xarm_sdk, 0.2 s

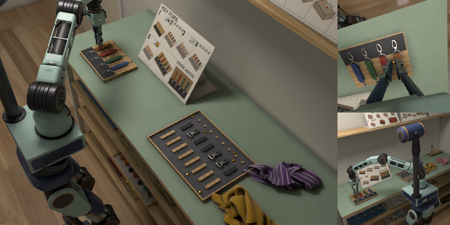R 460 507 932, -1 -1 -100, 0 100 -1, 12. Base. Camera -196 -1124 2211, 38 58 -72, 83 -55 0
arm.set_servo_cartesian([460.4, 507.0, 932.1, -179.4, -0.5, 180.0])
arm.set_gripper_position(73)
base.move(0.0, 0.0, 0.0)

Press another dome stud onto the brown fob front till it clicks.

arm.set_servo_cartesian([462.3, 521.2, 924.1, -179.9, -0.2, 180.0])
arm.set_gripper_position(42)
